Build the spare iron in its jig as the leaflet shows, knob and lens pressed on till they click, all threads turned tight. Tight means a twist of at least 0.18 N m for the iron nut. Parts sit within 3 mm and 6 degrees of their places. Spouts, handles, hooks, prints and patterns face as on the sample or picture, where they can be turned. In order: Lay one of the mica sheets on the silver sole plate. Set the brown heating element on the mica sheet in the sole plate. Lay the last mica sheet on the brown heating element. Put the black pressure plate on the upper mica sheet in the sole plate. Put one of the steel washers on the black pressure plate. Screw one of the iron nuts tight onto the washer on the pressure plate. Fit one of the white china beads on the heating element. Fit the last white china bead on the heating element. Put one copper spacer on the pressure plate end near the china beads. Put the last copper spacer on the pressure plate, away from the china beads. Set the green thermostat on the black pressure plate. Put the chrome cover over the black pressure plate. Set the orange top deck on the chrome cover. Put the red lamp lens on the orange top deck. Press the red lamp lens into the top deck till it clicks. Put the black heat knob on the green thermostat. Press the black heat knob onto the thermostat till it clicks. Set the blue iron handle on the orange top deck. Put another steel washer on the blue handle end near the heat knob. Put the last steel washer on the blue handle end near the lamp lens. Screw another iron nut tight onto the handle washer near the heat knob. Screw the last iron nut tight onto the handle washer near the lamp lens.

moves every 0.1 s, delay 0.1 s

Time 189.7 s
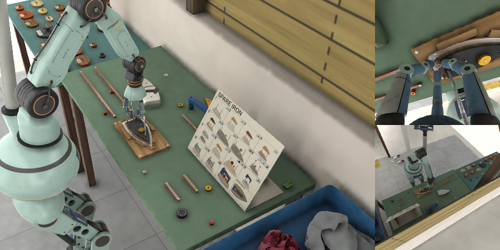C540 R445800632497600492464492407020t500483647i516509647m485509647e416662608

hold
Ri499500500
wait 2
R500494500t500498500i501501500m499501500
R500486500
R500473500
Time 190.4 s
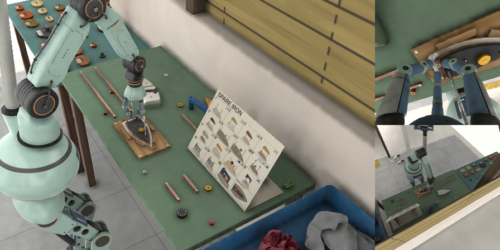C540 R445799632497600492464492407022t500481647i516510647m483510647e415661607

R500461500
R500453499
R501450496500500501500
R503454484500498501500
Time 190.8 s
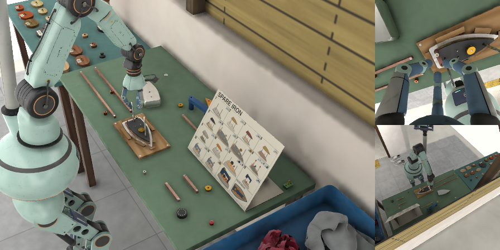C540 R445783631498600493464492407025t500480647i517510647m483510647e407653600

R505461471501496501500
R507473460501494500500
R509484453501493500500
R510494450501492500500
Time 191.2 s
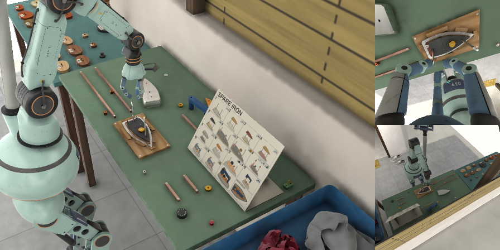C540 R447766620497600494470494405025t500480647i517510647m483510647e396645588

R510499448501492500500
R510502447501492500500
R509504448500492500500
R510505447500492499500
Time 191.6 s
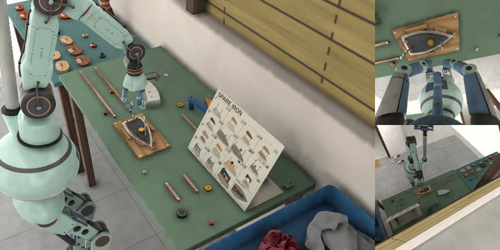C540 R451765598498600497481497402025t500480647i517510647m483510647e393643580

R510505448500492499500
R509509450500493500500
R509513452501493500500
R509520456501493499500
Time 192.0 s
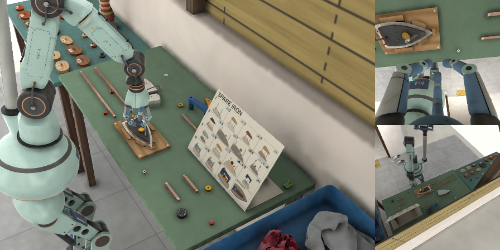C540 R455767575498600499493499400025t500480647i517510647m483510647e395643576

R508526461500494499500
R506532469499495500500
R504537476500496500500
R503539484
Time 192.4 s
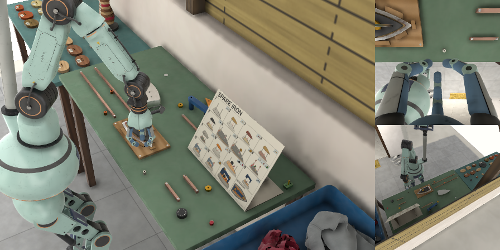C540 R459778558499600500502500400025t500480647i517510647m483510647e407647571

R502538490499499499500
R501531495499499499500
R500522498
R499511499
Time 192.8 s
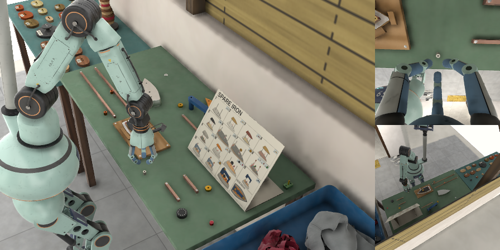C540 R460795553499600500504500400025t500480647i517510647m483510647e422656566

R500503500
hold
hold
R500505500
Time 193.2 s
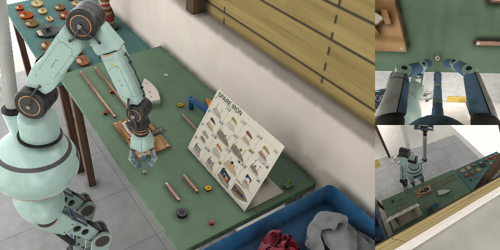C540 R460797553499600500504500400025t500480647i517510647m483510647e423657566

R500510500
R500514500
R500516500
R500516500
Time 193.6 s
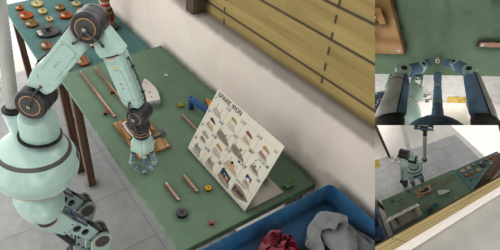C540 R460802553499600500504500400025t500480647i517510647m483510647e427660565

R500514500
R500511500
R500508501
R500505501
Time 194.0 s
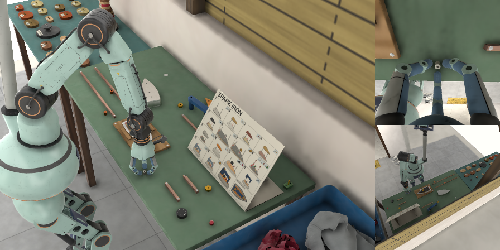C540 R460807553499600500504500400025t500480647i517510647m483510647e431664565

hold
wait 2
Rt500505500i495497500m504497500
hold
Rt500505500i495497500m504497500
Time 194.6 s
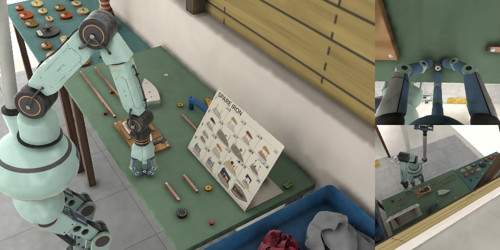C540 R460808553499600500504500400023t500480647i517510647m483510647e432664565

Rt500505500i495497500m505497500
Rt500505500i495497500m505497500
Rt500505500i495497500m505497500
Ri499499499m501500500
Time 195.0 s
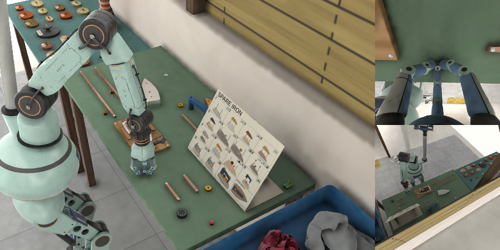C540 R460808553499600500504500400010t500487647i511507647m488507647e432664565

Rt500503498i494497496m505497497
Rt500505496i491495494m509495494
Ri491495495m509495495
R500498500i492496496
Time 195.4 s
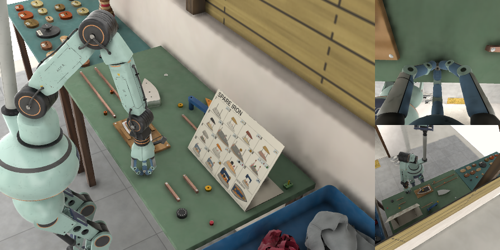C540 R460808553499600500504500400008t500488647i510506647m489506647e432664565

R500494500t500505498m508496496
R500486500
R500476500
R498468507500496500500
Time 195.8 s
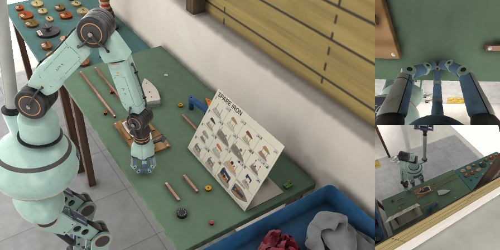C540 R460805553500600500504500400008t500488646i510505647m489506647e429662565

R493465519500489500500
R489468532500483499500
R486474540500479499500
R485479543500476499500
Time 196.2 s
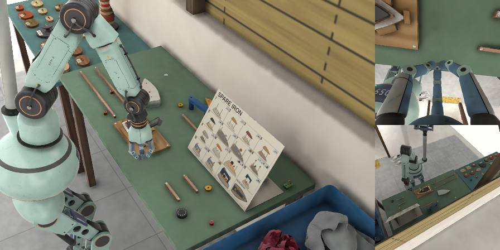C540 R457790561501600500519500402008t500488646i510505647m489506647e416652571

R485482545499475499500
R485484546499475500500
R485485546500475500500
R484485547500475499500
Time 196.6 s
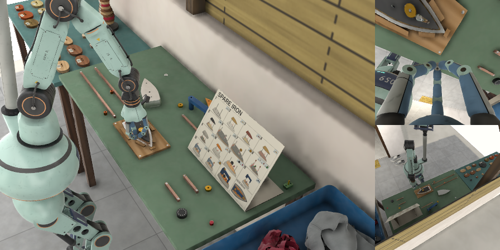C540 R451782580503600498553497415008t500488646i510505647m489506647e403646579

R484485547500475499500
R484484547500475499500
R485485547499475499500
R485485547499475500500
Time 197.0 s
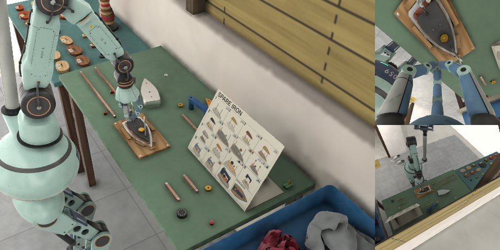C540 R444775600505600498581495441008t500488646i510505647m489506647e393643582

R485485547499475500500
R486495543499477500500i492498497
R489511533499482500500
R493525521500489500500
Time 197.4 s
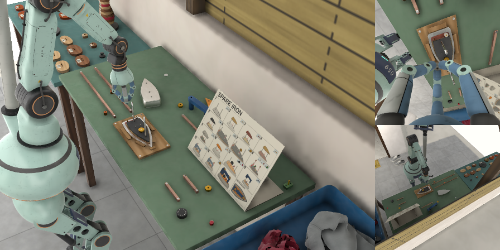C540 R437770620507600498596492475008t500488646i510505647m489506647e389642584

R497534510
R499538502
R500539500
R500534500
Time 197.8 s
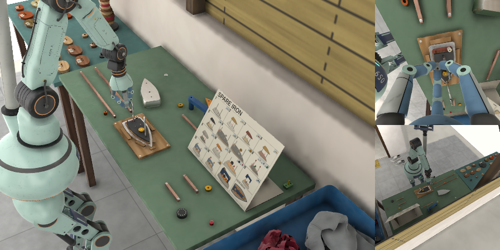C540 R435783625507600498598492484008t500488646i510506647m489506647e399647594

R500525500
R500515500
hold
R500501499
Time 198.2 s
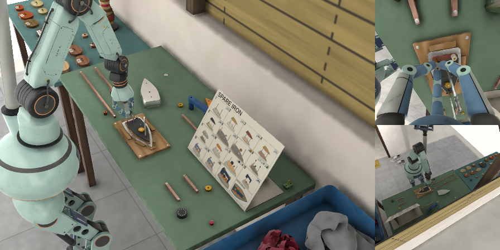C540 R436795626507600498598492484008t500488646i510506647m489506647e406653601

hold
R500500500
R500501500
R499504500
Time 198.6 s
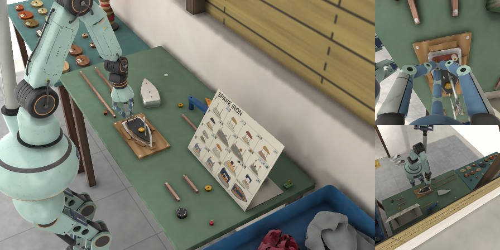C540 R436795625508600498598492484008t500488646i510506647m489506647e407653601

R499505500i492496496
hold
hold
hold
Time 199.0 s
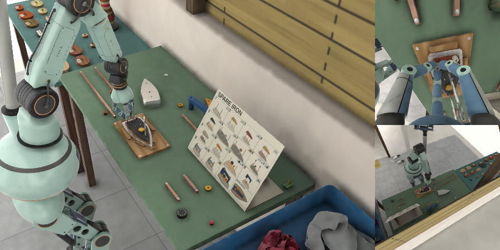C540 R435797625508600498598492484008t500488646i510506647m489506647e408654602

hold
R501500500
R501501500
R500502500
R500503500
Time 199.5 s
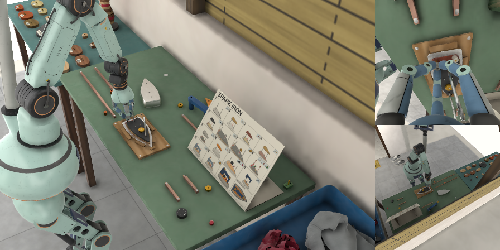C540 R435797625508600498598492484008t500488646i510506647m489506647e408654603

R500503500
R500502500
hold
hold
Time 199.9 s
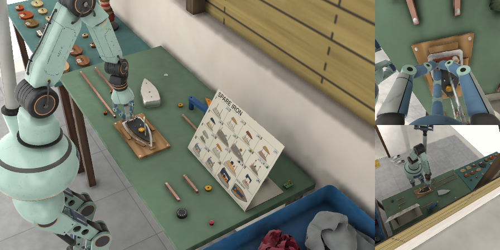C540 R435798625508600498598492484008t500488646i510506647m489506647e408655603

R500502500
R500504500
R500505500
R500505500
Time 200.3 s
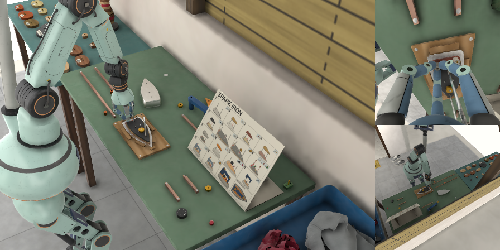C540 R435799625508600498598492484008t500488646i510506647m489506647e409656604

R500503500
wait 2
Rt500502499i496498498m504498498
Rt500499500i499500500m501500500
Rt500498500i502501500m498501500
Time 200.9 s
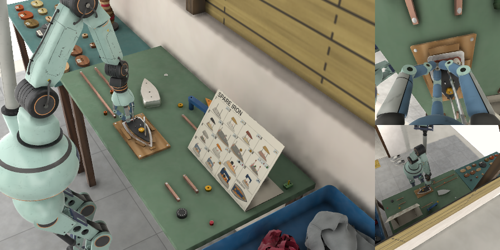C540 R435800625508600498598492484008t500488646i510506647m489506647e410656604

Rt500496500i504502500m497502500
Rt500494500i507504500m495503500
Rt500495500i506503499
Ri503502499
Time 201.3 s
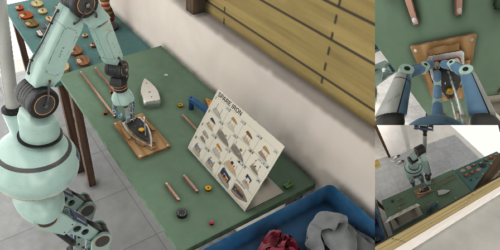C540 R435800625508600498598492484018t500483646i515508647m485508647e410656604

hold
Rm500500499
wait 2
R500495500t500498500i502501500m499501500
R499490501500499500500
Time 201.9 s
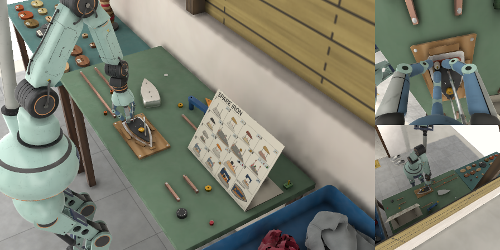C540 R435800625508600498598492484022t500481646i516509646m484509646e410656604

R494486505500495501500
R488485510499491501500m499501500
R477490518499483502500
R467498525499477503500
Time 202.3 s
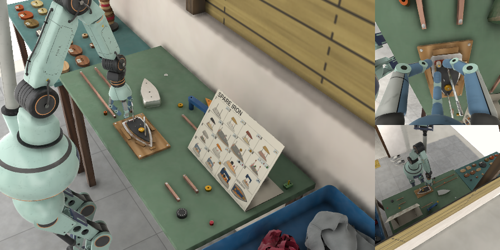C540 R432794628507600498600493494025t500479646i518510646m482510646e405653602

R463503528499473503500
R463505528500473504500
R465505526500475504500
R470505523500478503500
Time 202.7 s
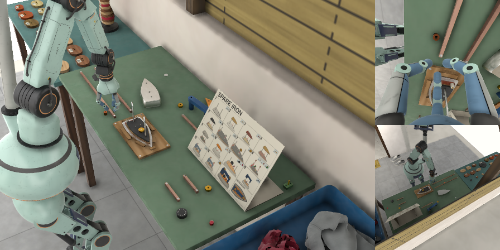C540 R416795640503600499594498533026t500479646i518510646m482510646e400653608

R478504517500484502500
R486502511501490502500
R494501505
hold
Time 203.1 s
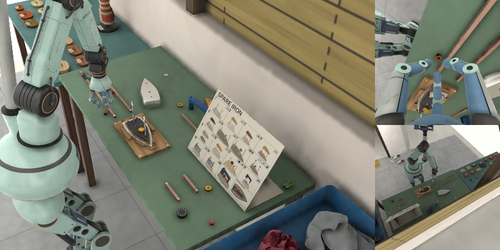C540 R407796647500600499585500553026t500479646i518510646m482510646e397655613

R500500500500500500500
hold
hold
R500505500
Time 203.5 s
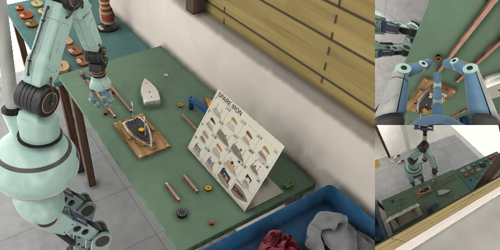C540 R407796647500600499585500553026t500479646i518510646m482510646e397655613

R501510500t500504499i495497498m506497498
R501514500t500501500i500500501m501500500
R501517501t500506498i493496497m508496497
R500516500t500499501i501501501m498501501
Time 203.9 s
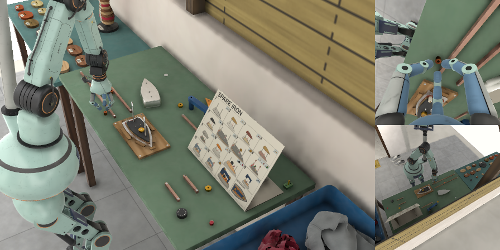C540 R407801647500600499585500553021t500481646i516509646m485509646e398657616

R500514500
R500511500
R500509500
hold
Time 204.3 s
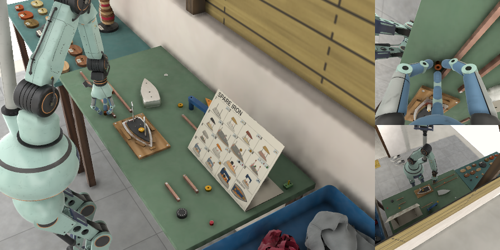C540 R408807647500600499585500553022t500481647i516510646m484510646e401662621

R500501500
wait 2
Rt500505500i496498500m504498500
hold
Rt500506500i496497500m504497500
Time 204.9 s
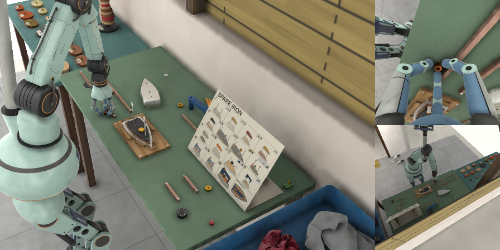C540 R408808647500600499585500553022t500481647i516510646m484510647e401662622

Rt500506500i496497500m504497500
Rt500505500i496497500m504497500
Rt500502499i498499499m502499499
Rt500504497i494497496m506497496
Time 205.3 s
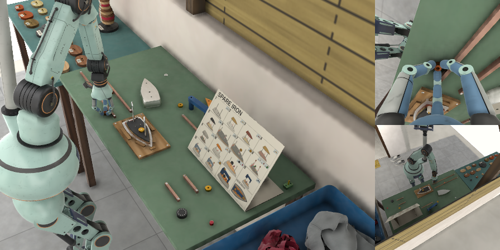C540 R408808647500600499585500553012t500488648i513507647m487507647e401662622

Rt500505496i492496495m507496495
R500498500i493496496m507496496
R500494500m506497497
R500486500t500505498
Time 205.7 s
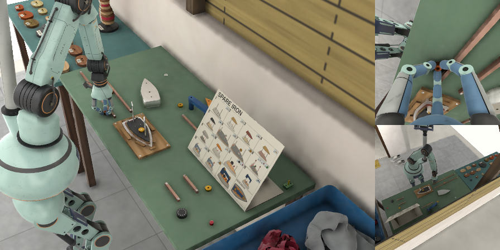C540 R408807647500600499585500553011t500488646i512507646m488507646e401662622

R500477500
R501466499
R504457497500499500500
R511456493500498501500
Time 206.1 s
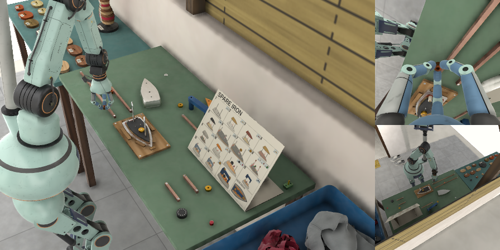C540 R408795647500600500585500553011t500488646i512507646m488507646e395652610

R521460486500496501500
R530467481499494500500
R536473477499493500500
R539478475499493500500
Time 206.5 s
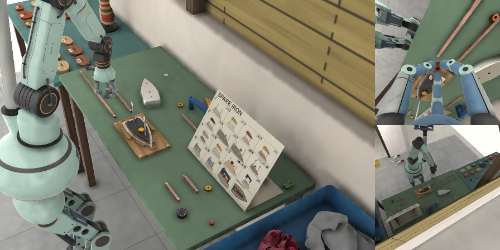C540 R416780642499600500582500558011t500488646i512507646m488507646e393646598

R539482474500493499500
R539485474500493499500
R539488475499493500500
R532494480499494500500
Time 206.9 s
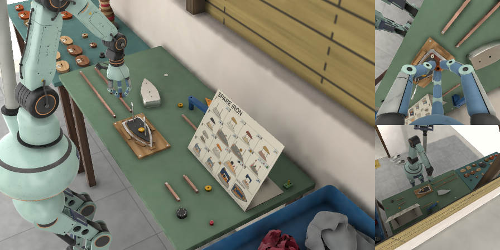C540 R435771629499600501574500567011t500488646i512507646m488507646e393644588

R521502487499496499500
R511505493499498499500
hold
R501501500
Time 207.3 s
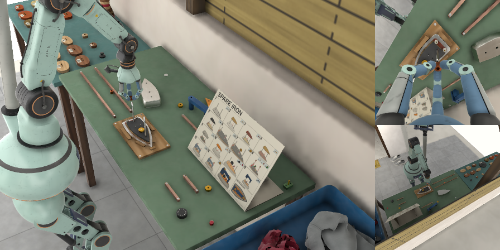C540 R442771624499600500571501571011t500488646i512507646m488507646e396645588

hold
hold
R500503500
R500505499
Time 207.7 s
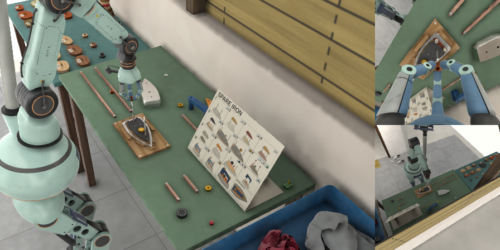C540 R443771624499600500571501571011t500488646i512507646m488507646e396645589

R500505499
R500504500
R500503500
R500503500
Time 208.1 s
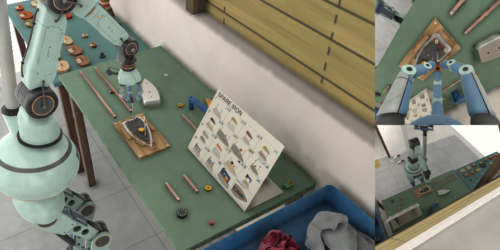C540 R443773624499600500571501571011t500488646i512507646m488507646e397646589

hold
hold
hold
R500505500
R500510500
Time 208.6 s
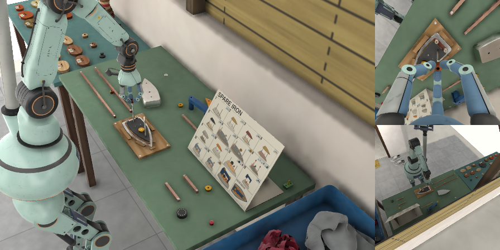C540 R443774624499600500571501571011t500488646i512507646m488507646e398646590

R500517500
R499523500
R500528500
R500529500
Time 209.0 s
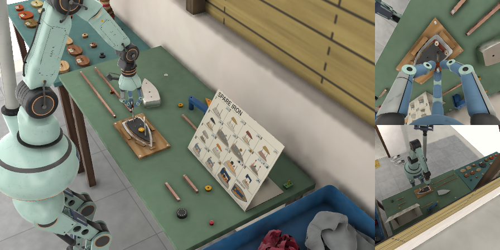C540 R442781624499600499571501571011t500488646i512507646m488507646e402648593

R500528500
R500527500
R500521500
R500516500
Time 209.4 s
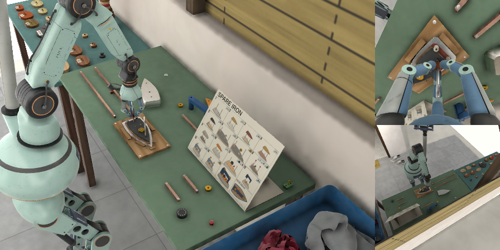C540 R443794624499600499571501571011t500488646i512507646m488507646e411654599

R499511500
R500508500
hold
R500501500
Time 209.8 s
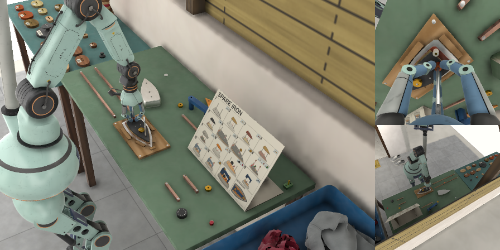C540 R443799624499600499571501571011t500488646i512507646m488507646e414658602

hold
hold
Rt500504498i494497497m504498498
Rt500501499i498499499m501499499
Rt500499500i501501500m499501500
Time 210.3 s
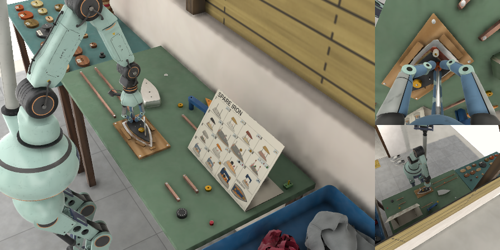C540 R443799624499600500571501571011t500488646i512507646m488507646e414658602

Rt500497500i503502500m497502500
Rt500495500i504502500m496503500
Rt500494500i505503500m495503500
Ri503501500m497501500
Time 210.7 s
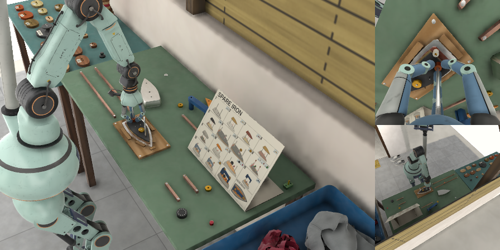C540 R443799624499600500571501571019t500484646i515509646m485509646e414658602

hold
hold
hold
R500494500t500499500i501501500m499501500
R500486500
